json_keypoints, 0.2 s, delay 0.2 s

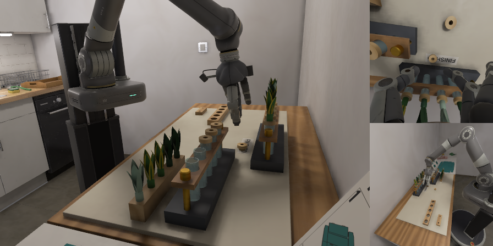R 618 224 138, 11 7 -99, -56 83 -1, 58, tips 0 -42 176, 30 124 157, 0 40 178, -30 124 157. Camera 1143 -422 380, -74 60 -30, 64 77 -5
{"arm": {"points": [604.1, 215.8, 257.3, 639.9, 191.7, 138.7, 595.9, 256.6, 138.2], "thumb": [0.0, -41.5, 175.6], "index": [30.3, 124.4, 156.8], "middle": [0.0, 40.1, 178.0], "ring": [-30.3, 124.4, 157.0]}}

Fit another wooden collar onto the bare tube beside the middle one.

{"arm": {"points": [607.4, 225.6, 205.7, 643.6, 201.9, 87.0, 599.5, 267.2, 86.7], "thumb": [0.0, -42.3, 175.3], "index": [30.3, 124.4, 156.7], "middle": [0.0, 39.4, 178.0], "ring": [-30.3, 123.9, 157.5]}}
